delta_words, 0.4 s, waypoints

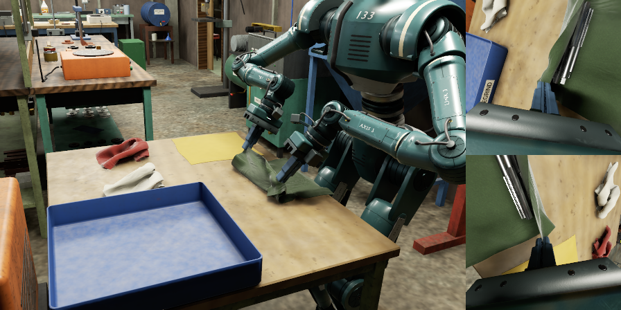R 52 454 1212, -48 85 -20, -78 -52 -34, 2. L 136 457 996, -59 81 1, 72 52 47, 1. Base. Camera 518, 1 37 93, 100 -2 0

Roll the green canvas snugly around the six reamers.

R right 0 tipaway 0 close 2 L near 1 tipaway 0 close 1 B500500500
